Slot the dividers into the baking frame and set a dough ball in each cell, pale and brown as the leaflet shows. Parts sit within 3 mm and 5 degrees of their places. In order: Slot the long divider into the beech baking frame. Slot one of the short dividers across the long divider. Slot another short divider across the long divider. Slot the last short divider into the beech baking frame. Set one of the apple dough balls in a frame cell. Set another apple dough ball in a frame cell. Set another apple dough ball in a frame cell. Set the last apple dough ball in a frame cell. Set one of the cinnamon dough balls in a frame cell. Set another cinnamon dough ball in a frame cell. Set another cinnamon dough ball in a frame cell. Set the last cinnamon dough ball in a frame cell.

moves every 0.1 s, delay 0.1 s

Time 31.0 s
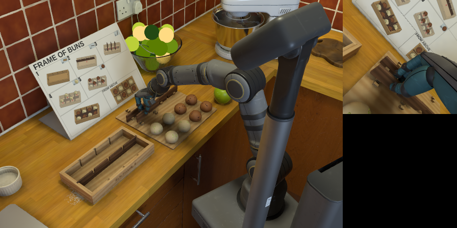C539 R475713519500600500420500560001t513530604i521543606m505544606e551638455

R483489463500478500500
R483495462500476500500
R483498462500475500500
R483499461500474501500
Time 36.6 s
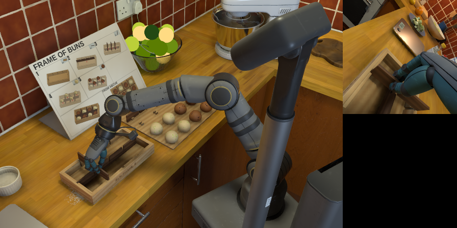C539 R443714447494600505434499425001t513530605i521543606m506544605e536646457

R501501501499500498500
R500502501498500497500
R500502501497500496500
R500502501
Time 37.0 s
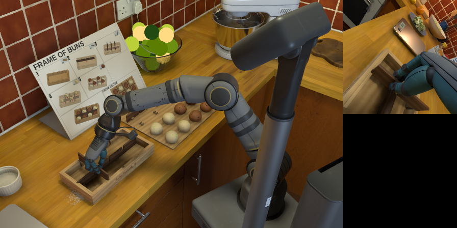C539 R443714447496600504434500425001t513530605i521543606m506544605e536647456

R500502502498500497500
R500502501
R500501501499500499500
hold
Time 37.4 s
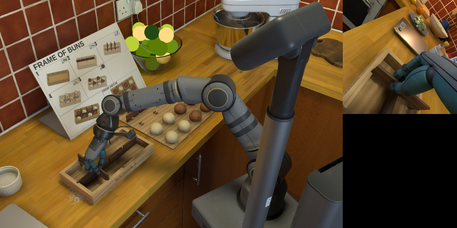C539 R443715447499600502434501425001t513530605i521543606m506544606e534648457

hold
Rt503508498
hold
R501500501
R501504501498500500500
R501508502496501500500
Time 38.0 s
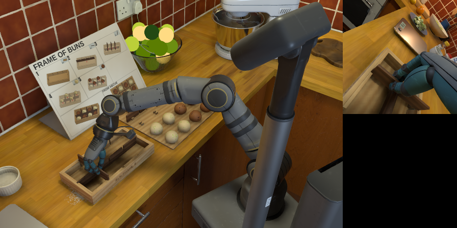C539 R443715447499600502434501425001t514530605i521543606m506544606e534648457

R501513502
R501515501497500499500
R501514501
R501512501t501507498i498497499m499497498
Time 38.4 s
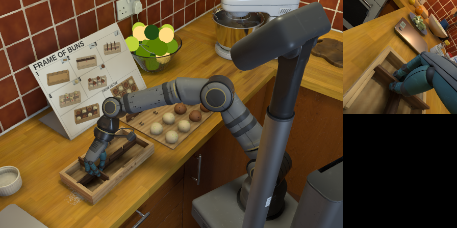C539 R443718447499600499433499426001t514530605i521543606m506544606e533650459

Rt500502500i499499500m500499500
R501504501t500499500i500501500m500501500
Rt500499500m500501500
Rt501498500i501503501m500502500
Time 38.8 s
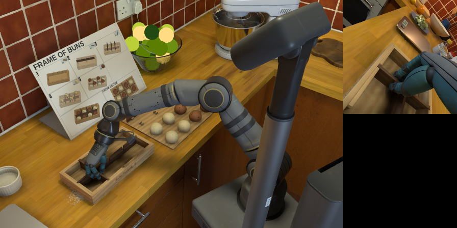C539 R443721447500600498434499425002t513530605i520544606m506545606e532651460

Rt501498500i501506501m500503500
Rt500495500i500508500m500507500
Rt500494500i500511500m500508500
Rt499497500i499508499
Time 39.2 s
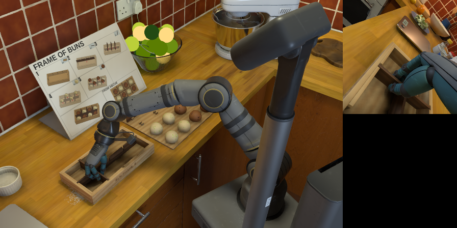C539 R443722447500600498434499425009t514527605i521547607m506548606e532651460

Rt499500500
Rt499501499i499501499
hold
hold
hold
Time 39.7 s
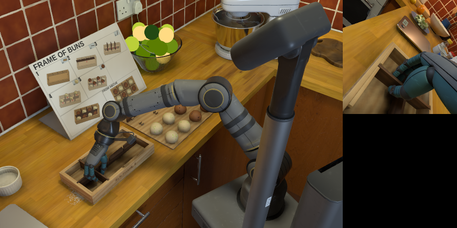C539 R443722447500600498434499425018t513524604i520554605m506555606e532651460

hold
R501486501
R501474502500501500500
R504463511500506501500
R507462522500511500500
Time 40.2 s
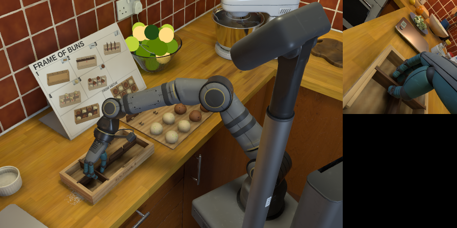C539 R443718447500600498433499426018t512524604i520554605m506555606e533650459

R510471534500518500500
R512482541500521500500
R514491544500524500500
R514496546500525500500
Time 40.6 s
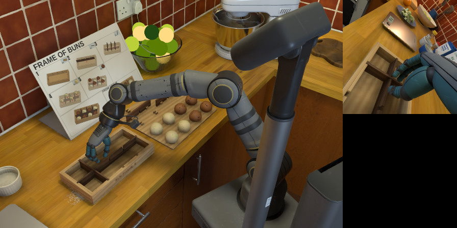C539 R446709457500600498421499438018t512524604i520554605m506555606e538646458

R515498547500525500500
R514499547500525500500
R514499547500525499500
R514500547500526499500
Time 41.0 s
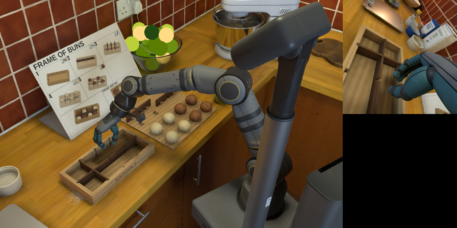C539 R450709471499600498408498462018t512524604i520554605m506555606e544642458

R514500547501526499500
R515500547501526500500
R515499547501525500500
R515499547500525500500
